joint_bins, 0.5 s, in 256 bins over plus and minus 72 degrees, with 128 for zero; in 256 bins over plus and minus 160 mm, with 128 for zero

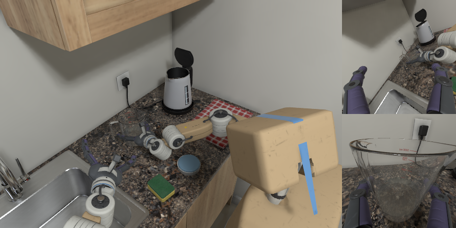R joints 85 8 -93 71 -30 -75 -147, 682 -138 64, 94 -25 -25, -26 -97 0, 122, tips 0 -70 148, 0 69 148. L joints 73 44 -32 123 -59 -20 164, 501 116 258, 69 -70 -17, -68 -55 -49, 126, tips 0 81 142, 0 -81 143. Torso joints 422. Camera 13 416 829, 49 -61 -62, -79 -61 -1

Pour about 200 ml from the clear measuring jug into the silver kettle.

127 125 131 124 127 125 128 218 128 129 127 128 127 126 128 128 128 128 128 128 128 255 128 128 128 128 128 128 128
